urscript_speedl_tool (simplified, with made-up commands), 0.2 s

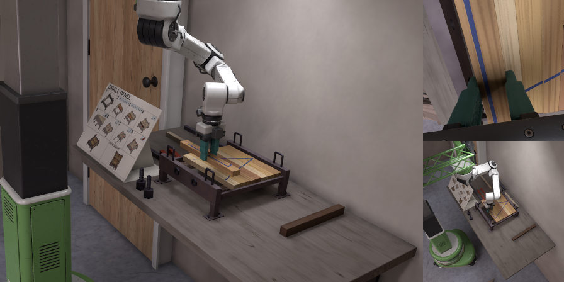R 48 681 1670, 0 100 0, 78 0 62, 33. Base. Camera 842, 3 35 94, 100 -8 0

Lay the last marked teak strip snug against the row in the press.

speedl(in_tool([0.087, -0.045, 0.158, 0.00, 0.00, 0.00]), a=5)
rq_move(255)
set_base([0.000, 0.000, 0.00])
